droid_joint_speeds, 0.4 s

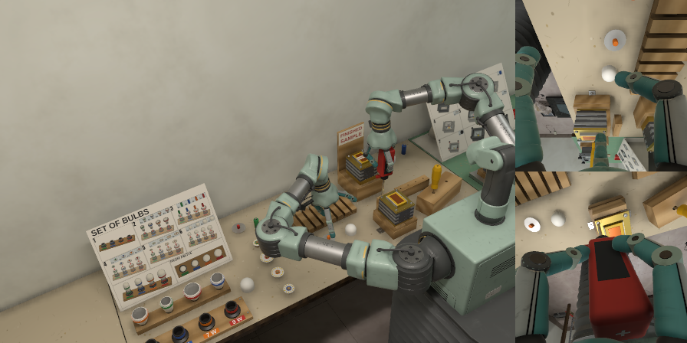R joints 118 15 -109 86 -93 104 -11, 496 -54 271, -6 -5 -100, -73 -68 8, 40, tips 0 -23 145, 30 6 145, -19 24 145. L joints 86 43 -81 106 -118 105 59, 484 164 159, -1 -21 -98, 87 48 -11, 121, tips 0 27 146, 71 -41 147, -83 -48 140. Torso joints 347. Base. Camera -520 794 1344, 72 -28 -63, -44 -89 -12

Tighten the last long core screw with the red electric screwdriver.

[0.05, -0.03, -0.02, 0.08, -0.04, -0.05, -1.14, 0.83, 0.003, 0.006, -0.004, 0.000, 0.003, -0.002, -0.010, -0.006, 0.001, 0.00, 0.00, 0.00, 0.01, 0.00, 0.00, 0.00, 0.15, 0.000, 0.000, 0.000, 0.000, 0.000, 0.000, 0.000, 0.000, 0.000, 0.000, 0.000, 0.000, 0.000]
